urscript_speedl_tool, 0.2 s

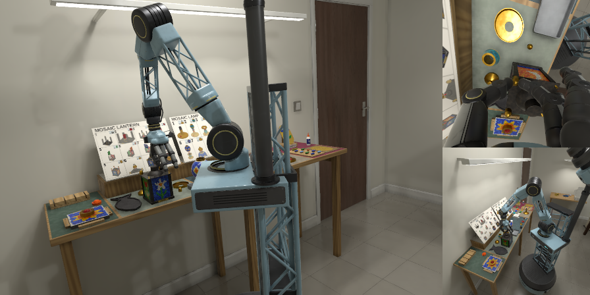R -341 348 1428, 3 100 -3, 68 -4 -73, 9, tips 0 -18 175, 30 95 176, 0 14 177, -30 97 176. Base. Camera 502, -2 20 98, 100 9 0

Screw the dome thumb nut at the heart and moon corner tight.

speedl(in_tool([0.000, 0.000, 0.000, 0.01, -0.02, 0.52]), a=5)
rq_move(255)
set_thumb([0.000, 0.000, 0.000])
set_index([0.000, 0.000, 0.000])
set_middle([0.000, 0.000, 0.000])
set_ring([0.000, 0.000, 0.000])
set_base([0.000, 0.000, 0.00])
